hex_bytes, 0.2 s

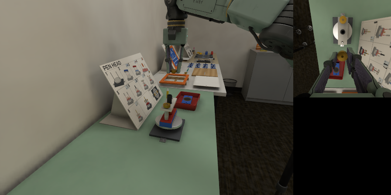R 107 139 643, 0 100 0, -95 0 33, 25. Camera 1186, -1 38 92, 100 2 0

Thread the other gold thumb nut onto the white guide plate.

86580D9437FF7FC3E1FEF
